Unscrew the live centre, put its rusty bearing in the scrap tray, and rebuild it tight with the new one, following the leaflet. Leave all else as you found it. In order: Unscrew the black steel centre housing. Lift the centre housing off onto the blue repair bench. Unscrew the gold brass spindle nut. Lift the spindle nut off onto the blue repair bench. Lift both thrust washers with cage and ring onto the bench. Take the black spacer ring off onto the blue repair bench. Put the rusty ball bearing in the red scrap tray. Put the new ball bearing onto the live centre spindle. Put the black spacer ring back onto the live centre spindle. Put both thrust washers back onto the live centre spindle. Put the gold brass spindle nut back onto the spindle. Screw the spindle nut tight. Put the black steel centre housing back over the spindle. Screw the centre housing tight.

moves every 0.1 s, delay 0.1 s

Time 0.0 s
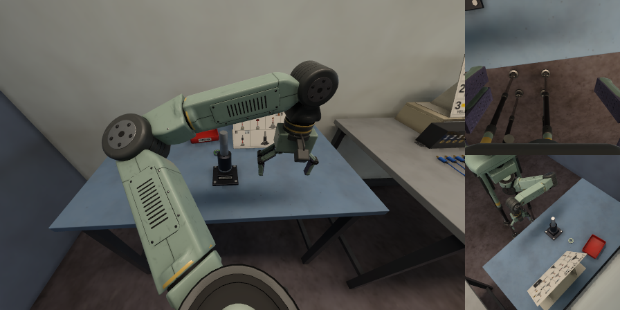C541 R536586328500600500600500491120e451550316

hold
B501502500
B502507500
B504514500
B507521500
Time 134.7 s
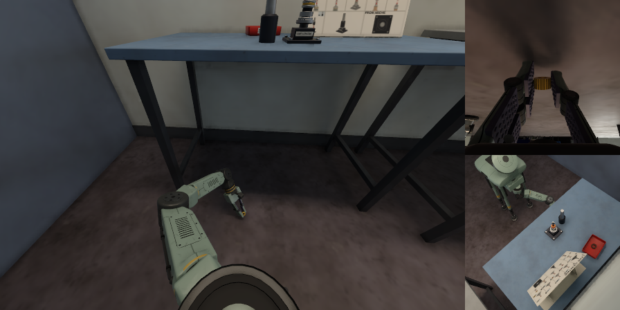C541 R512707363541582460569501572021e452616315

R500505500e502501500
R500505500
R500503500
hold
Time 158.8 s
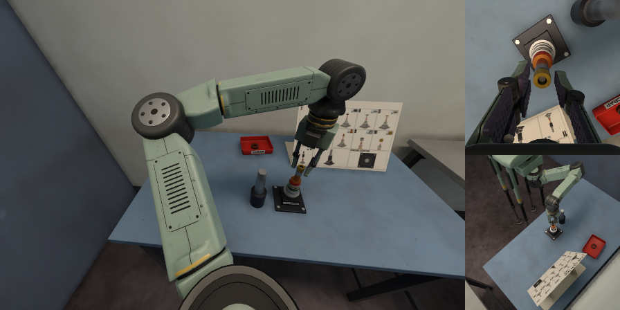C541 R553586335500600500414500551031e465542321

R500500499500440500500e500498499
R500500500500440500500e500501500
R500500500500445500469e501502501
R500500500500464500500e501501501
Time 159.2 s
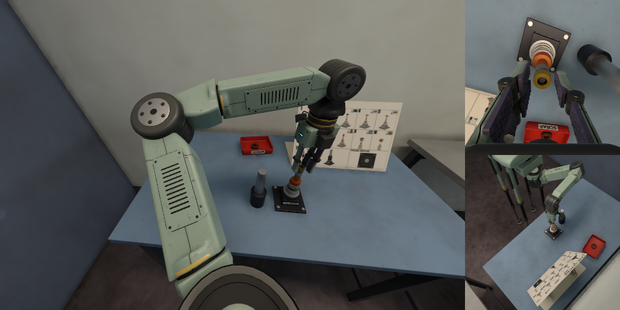C541 R553586335500600500406500467031e465542321

R500500500500490500500
R500500500500522500500
R500500500500547500500
R500500500500559500500
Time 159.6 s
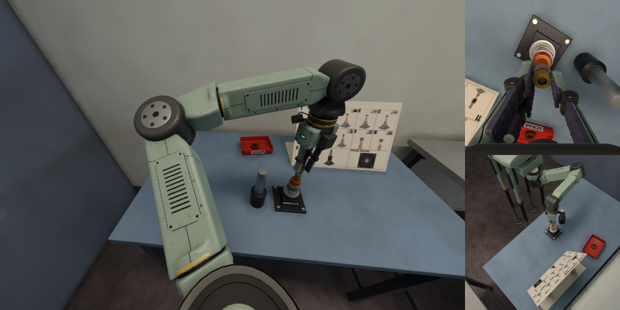C541 R553586335500600500405500469020e465544322

R500500500500561500500e503515508
R500500500500561500500e503509505
R501500500500561500500e501502501
R501500500500561500500e501500500
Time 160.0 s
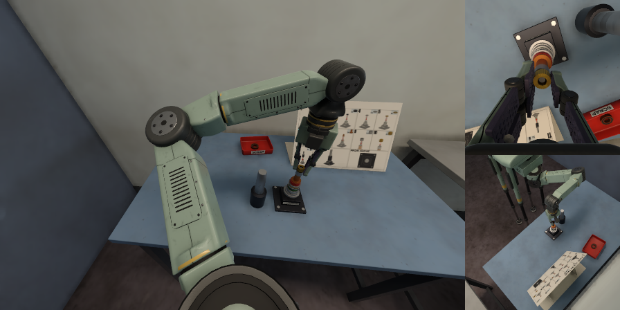C541 R553586335500600500416500554020e467551325

R501500500500561500500e501502501
R501500500500560500500e500499500
R501500500500561500500e500498499
R501500500500560500500e500498499
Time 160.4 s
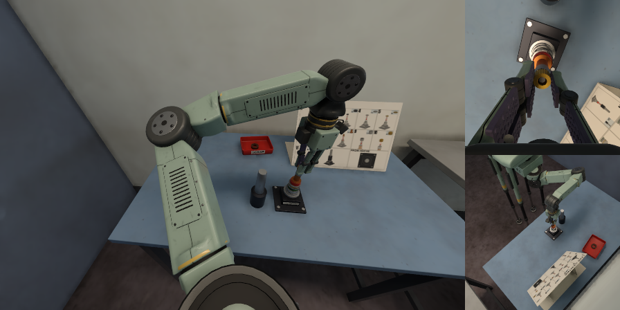C541 R553586335500600500489500599020e467551326

R501500500500561500500e500498499
R501500500500562500500e501501501
R501500500500562500500e500500500
R501500500500560500500e501502501
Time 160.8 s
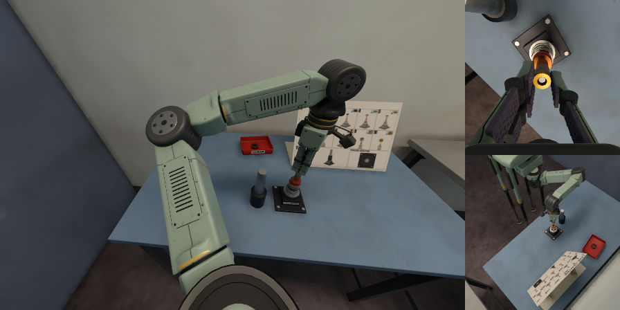C541 R553586335500600500572500570020e467550326

R501500499500560500500e501499500
R501500499500560500500e500499500
R501500499500561500500e500500500
R500500499500561500500e500498499
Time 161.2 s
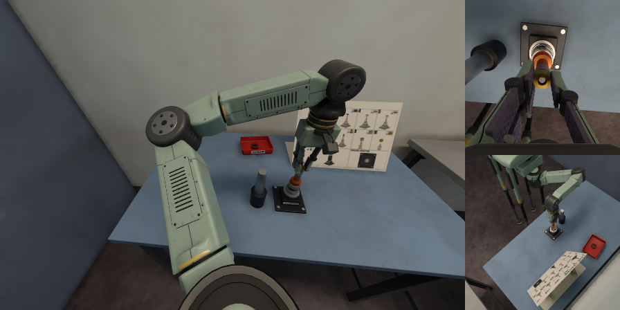C541 R553586335500600500600500500020e467551326

R500500499500560500500e501504502
R500500499500560500500e501501501
R500500499500557500511e502504502
R500500500500536500500
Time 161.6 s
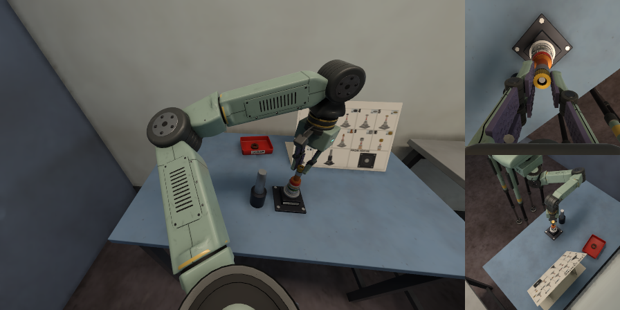C541 R553587335500600500553500415020e467552326

hold
R500500500
hold
hold
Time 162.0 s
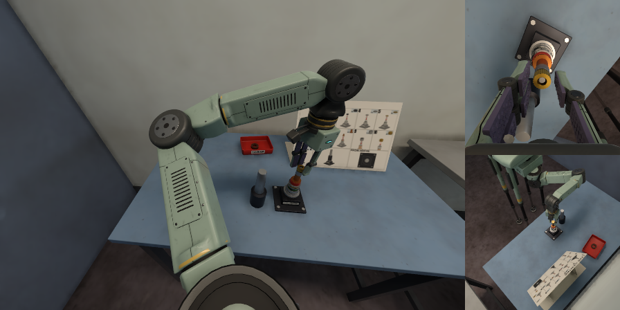C541 R553586335500600500534500406031e467553327

hold
R500500500500475500500
R500500500500451500500
R500500500500441500500e496472486
R500500500500440500500
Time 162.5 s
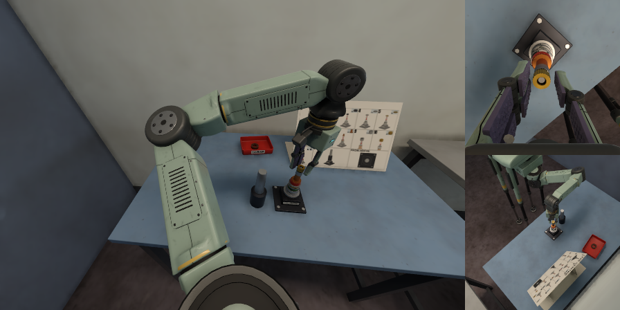C541 R553586335500600500565500424031e466549325

R500499501500438500500e500486493
R500499501500439500500e500500500
R501500501500439499500e500499499
R500500500500439500500e499499499
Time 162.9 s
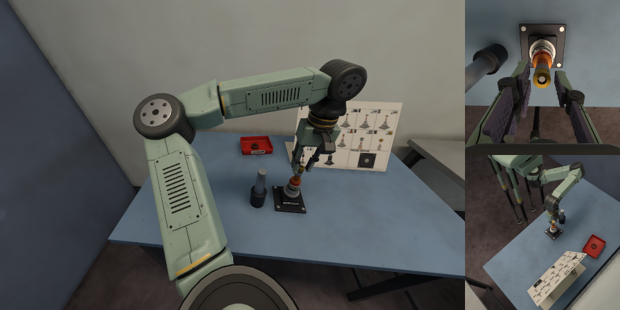C541 R553586335500600500600500502031e466542321

R499500500500440500500e499502501
R500501500500440500500e499500500
R500501500500438500500e500501501
R500500500500440500500e500499499
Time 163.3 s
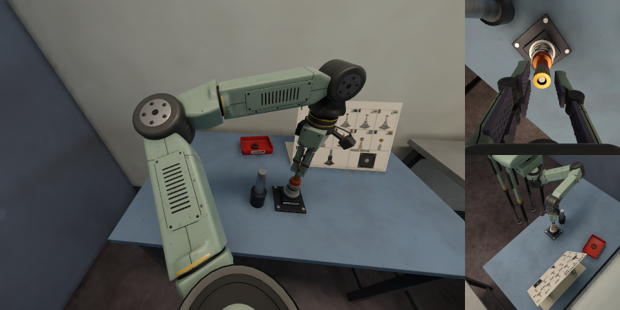C541 R553587335500600500560500580031e466542321

R500500500500440500500e499498498
R499500500500439500500e500501500
R500499500500439500500e500503502
R500500500500439500500e500499500
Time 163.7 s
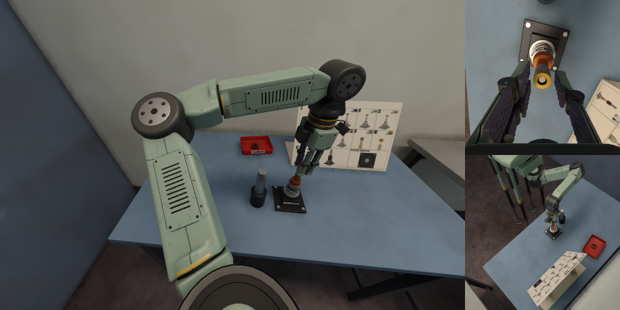C541 R553586335500600500476500597031e465542321

R500500500500439500500e500499500
R500500500500440500500e500499499
R500500500500439500500e500499499
R500500500500440500500e500503501
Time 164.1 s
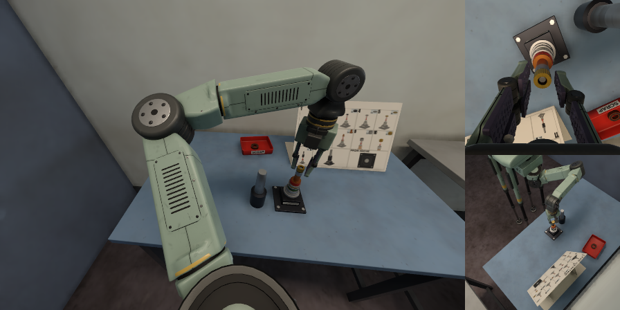C541 R553587335500600500409500542031e465542321

R500500499500441500500e501503502
R500500499500446500469e501501501
R500500500500465500500
R500500500500489500500
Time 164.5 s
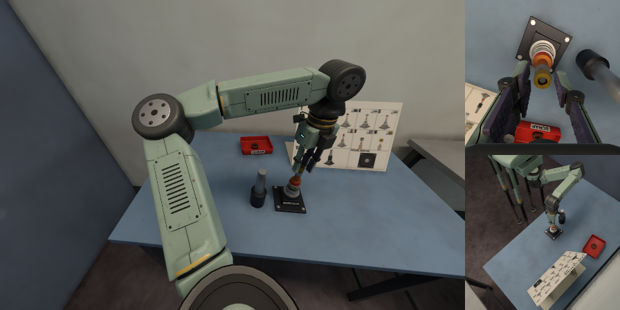C541 R553586335500600500409500459030e465542321

R500500500500521500500
R500500500500547500500e504523513
R500500500500559500500
R500500500500562500500e503515508
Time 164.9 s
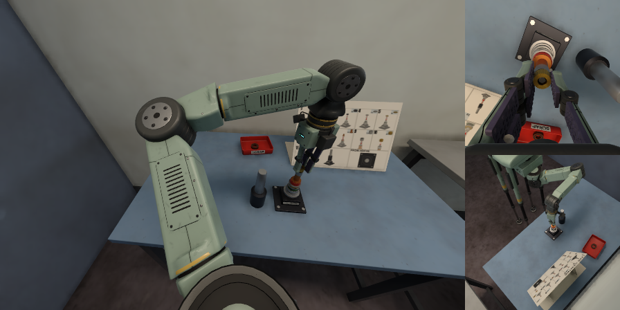C541 R553586335500600500402500479020e466546323

R501500500500560500500e502506503
R501500500500560500500e501501501
R501500501500561500500e501499500
R501500500500561500500e501501501
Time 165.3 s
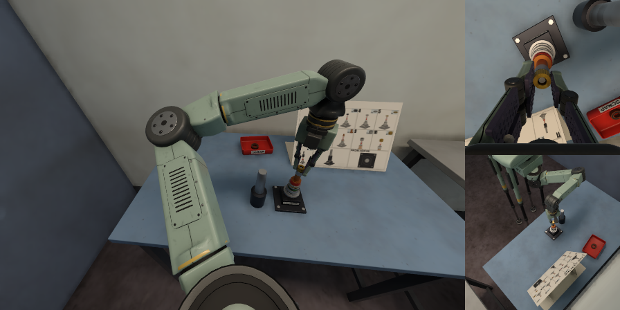C541 R553587335500600500422500563020e467551326

R501500500500561500500e500500500
R501500500500561500500e500500500
R501500500500562500500e500498499
R501500500500561500500e500497499
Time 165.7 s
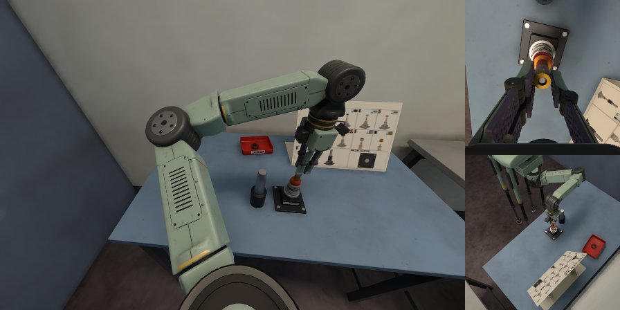C541 R553587335500600500500500600020e467551326

R501500500500560500500e501501501
R501500500500561500500e501499500
R501500500500560500500e501502501
R501500499500559500500e500500500
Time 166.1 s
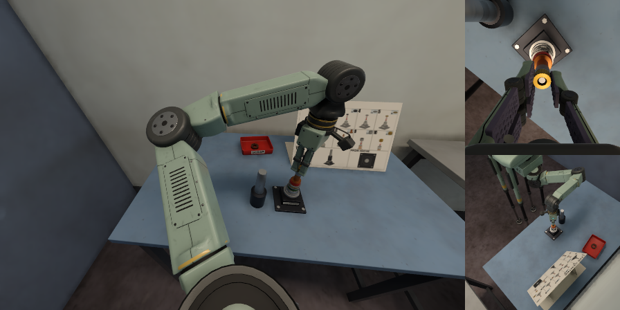C541 R553587335500600500579500561020e467551326

R501500499500561500500e500500500
R501500499500560500500e501501501
R500500499500561500500e500498499
R500500499500562500500e501503501
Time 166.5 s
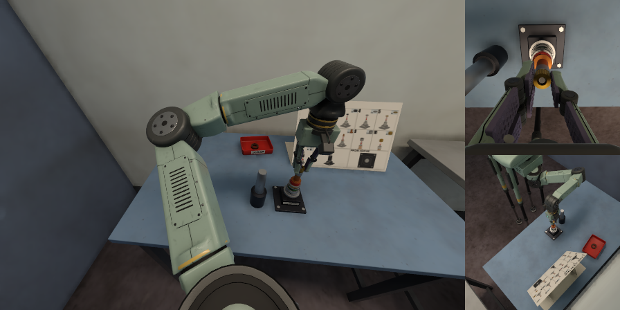C541 R553587335500600500598500478020e467551326

R500500499500561500500e501502501
R500500499500557500511e502504502
R500500499500535500500
R500500500500513500500
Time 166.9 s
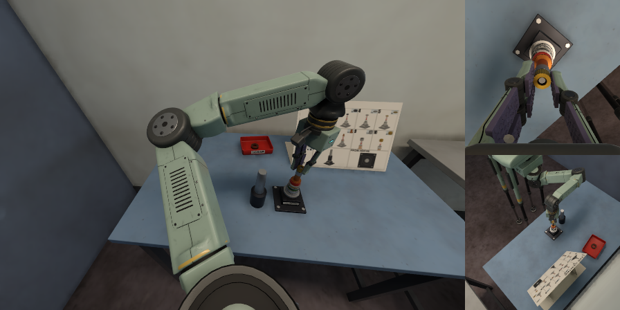C541 R553587335500600500544500410020e467552326

hold
hold
hold
R500500500500475500500
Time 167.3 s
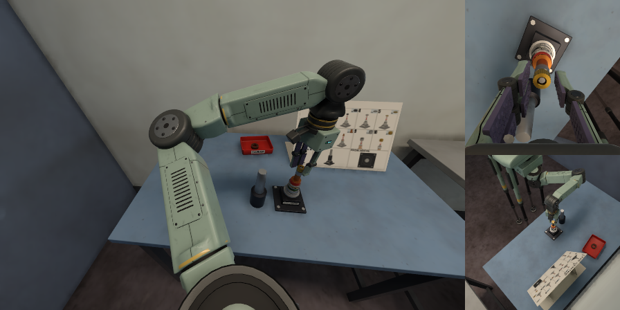C541 R553587335500600500534500406031e467553327

R501500500500450500500
R500499500500440500500e496472486
R500500500500438500500
R500500500500440500500e498486493
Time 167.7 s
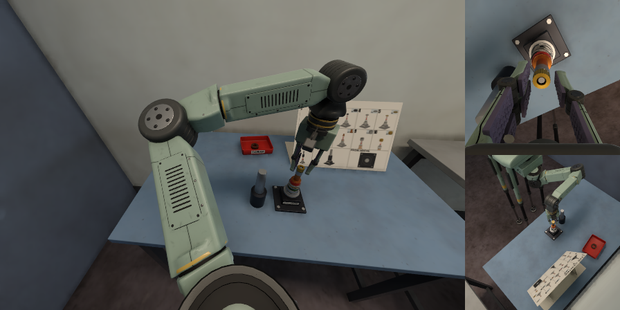C541 R553587335500600500586501450031e466546323

R500500501500441500500e499499500
R500500501500440499500e499501500
R500500501500440499500e499502500
R500500500500440500500e500500500
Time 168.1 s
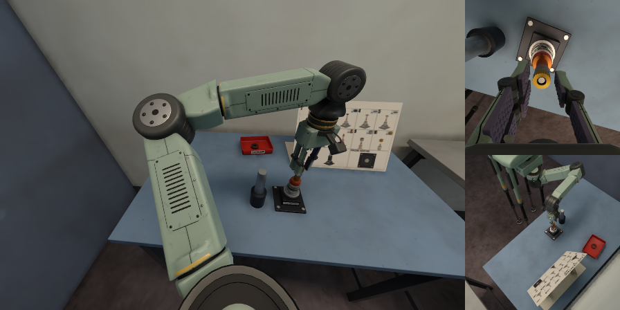C541 R553587335500600500594500535031e466542321

R500500500500439500500e500498499
R500500500500440500500e500501500
R499500500500439500500e500504502
R500500500500440500500e501499500
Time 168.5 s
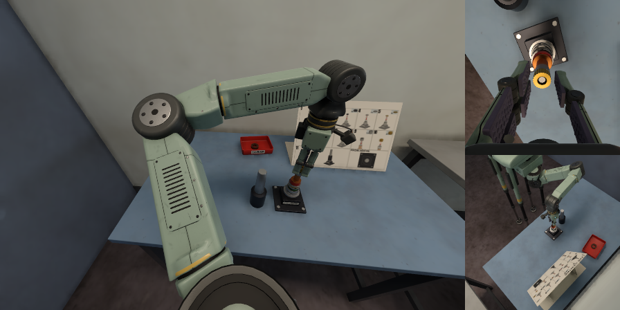C541 R553587335500600500531500595031e465542321

R500500500500440500500e501499500
R500500500500439500500e499500500
R500500500500440500500e499498499
R499500500500439500500e499499499
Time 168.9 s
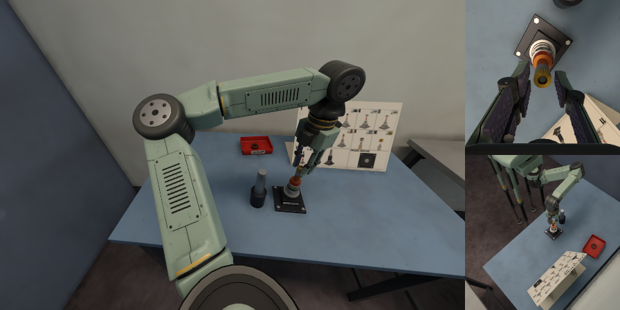C541 R553587335500600500446500584031e465543321

R499500500500439500500e499499499
R500500500500440500500e500499499
R500500499500439500500e501503502
R500500499500441500500e501504502
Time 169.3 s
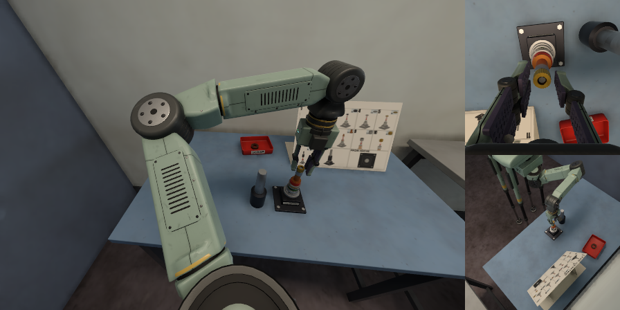C541 R553587335500600500400500509031e465542321

R500500500500445500469e501501501
R500500500500465500500
R500500500500490500500
R500500500500521500500
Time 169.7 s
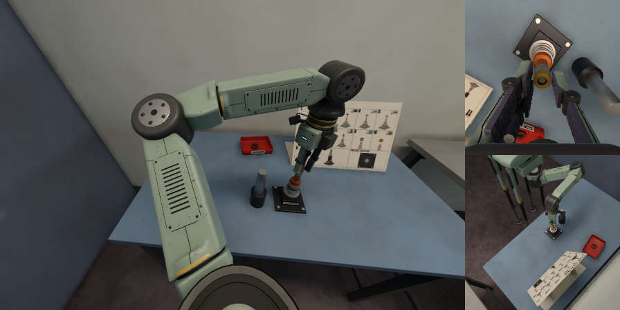C541 R553587335500600500414500449021e465542321

R500500500500546500500e504522512
R500500500500558500500
R500500500500559500500e504517509
R500500500500559500500e503509505
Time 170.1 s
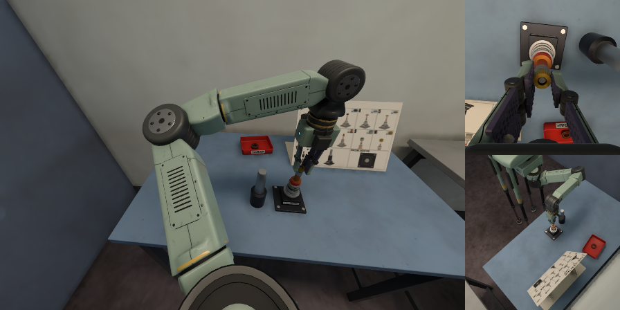C541 R553587335500600500400500500020e466549325

R501500500500558500500e500500500
R501500500500559500500e501501501
R501500500500558500500e500500500
R501500500500560500500e500500500
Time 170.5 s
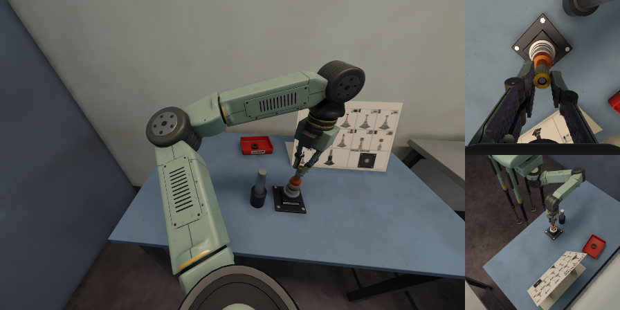C541 R553587335500600500445500583020e467551326

R501500500500558500500e501500500
R501500500500558500500e500497499
R501500500500560500500e501501501
R501500500500560500500e500499500
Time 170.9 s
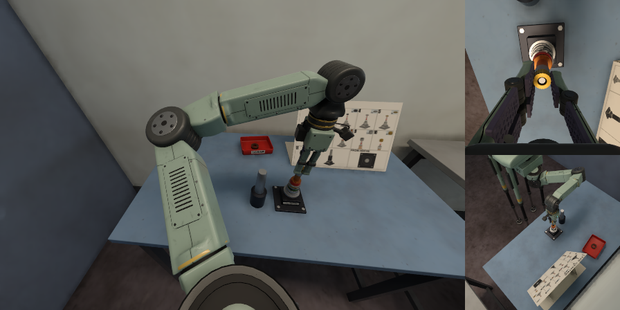C541 R553587335500600500528500596020e467551326

R501500500500559500500e501500500
R501500500500558500500e500500500
R501500500500559500500e500498499
R501500499500560500500e501499500
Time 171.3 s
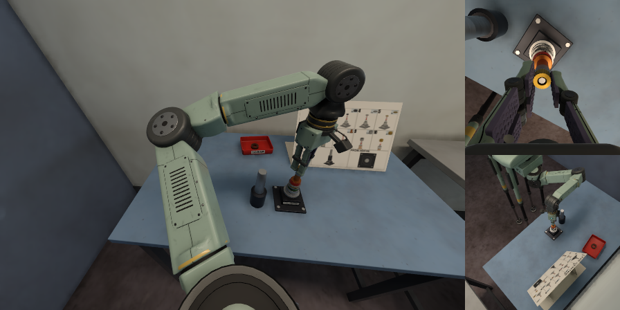C541 R553587335500600500591500541020e467551326

R501500499500558500500e500497499
R501500499500548500500e500499500
R500500500500537500500
R500500500500529500500e501500500
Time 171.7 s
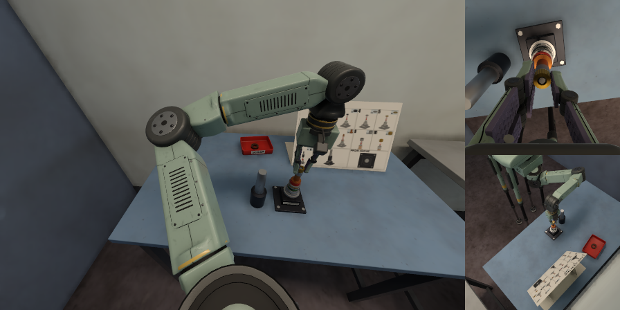C541 R553587335500600500594500467020e467551326

R500500500500523500500e499494497
R501500500500516500500
R501500500500510500500
R501500501500506500500
